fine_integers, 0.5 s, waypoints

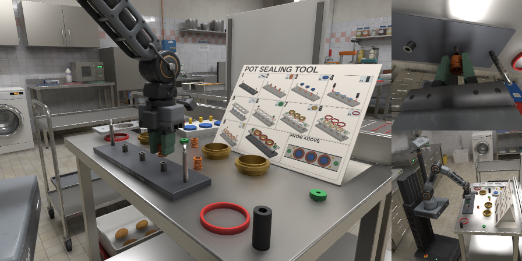R 451 120 78, -1 -1 -100, 54 -84 0, 23. Base. Camera 258 -461 273, 42 87 -24, 90 -44 -1
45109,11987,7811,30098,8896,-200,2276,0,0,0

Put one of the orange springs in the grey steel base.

45109,11987,6611,30155,8646,-188,1288,0,0,0
